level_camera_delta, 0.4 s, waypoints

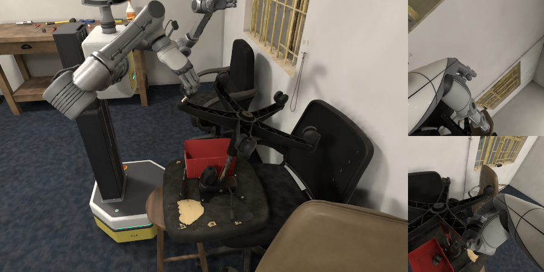R -52 382 852, 24 94 24, 59 5 -81, 42, tips 14 22 134, 25 79 135, 6 80 136, -11 80 131. L 78 196 1356, 0 -2 -100, -98 21 0, 104, tips 9 10 133, 25 -112 135, 7 -113 135, -11 -113 131. Camera 1545, 0 58 82, 100 0 0

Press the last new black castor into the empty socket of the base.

R484497488500500500485t501539486i498478494m500487496r500493498 L499500499500500500500
